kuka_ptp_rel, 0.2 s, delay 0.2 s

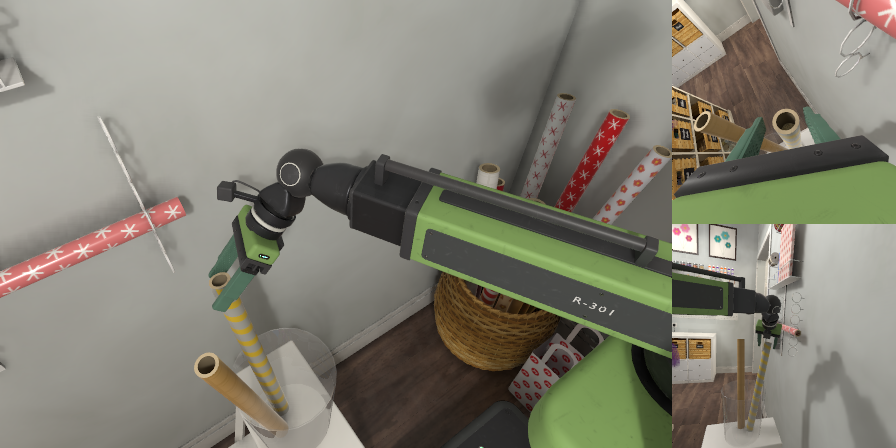R joints -28 62 35 -67 -49, 587 440 1076, 9 65 -76, 95 -29 -14, 64. Torso joints 770. Camera 107 512 1719, 56 -37 -74, -56 -83 -2

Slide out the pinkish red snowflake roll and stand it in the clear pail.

PTP_REL {A1 0.08, A2 0.3, A3 -0.09, A4 -0.11, A5 -0.03}
SET_torso({t1 7.1})
